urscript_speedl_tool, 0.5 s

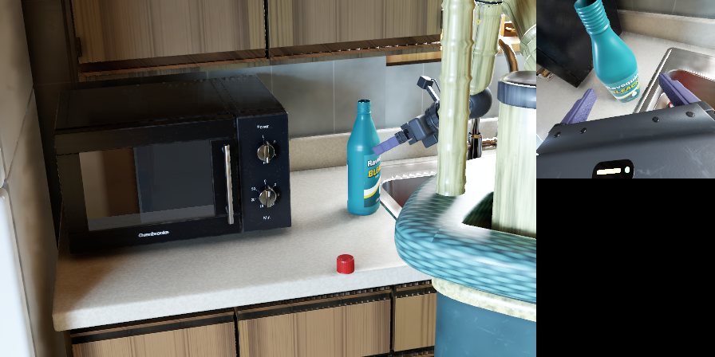R 258 569 1700, -64 56 53, 64 0 77, 110. Camera 913, -1 35 93, 100 4 0

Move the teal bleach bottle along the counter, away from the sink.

speedl(in_tool([0.013, -0.011, 0.008, 0.00, 0.00, 0.00]), a=5)
rq_move(0)
